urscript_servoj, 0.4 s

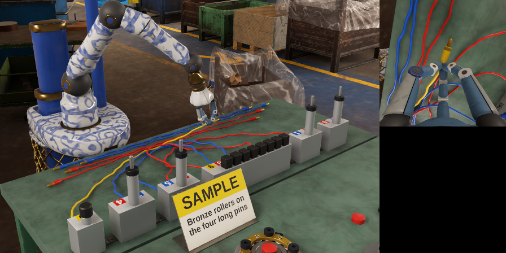R joints -19 31 32 105 -12 36 62, 401 377 64, 5 26 -96, 99 -15 1, 0, tips 0 -10 147, 5 4 148, -5 4 144. Torso joints 505. Base. Camera 1654 -671 764, -73 56 -40, 61 79 -1
servoj([-0.3252, 0.5454, 0.5552, 1.8255, -0.2095, 0.6226, 1.0901])
rq_move(255)
set_thumb([0.000, -0.010, 0.147])
set_index([0.005, 0.004, 0.148])
set_middle([-0.005, 0.004, 0.144])
set_torso([0.505])
set_base([0.000, 0.000, 0.0000])

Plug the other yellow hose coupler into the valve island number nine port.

servoj([-0.3130, 0.5203, 0.5444, 1.8372, -0.1925, 0.6329, 1.1154])
rq_move(212)
set_thumb([0.000, 0.014, 0.132])
set_index([-0.022, -0.012, 0.123])
set_middle([0.017, -0.010, 0.126])
set_base([0.000, 0.000, 0.0001])
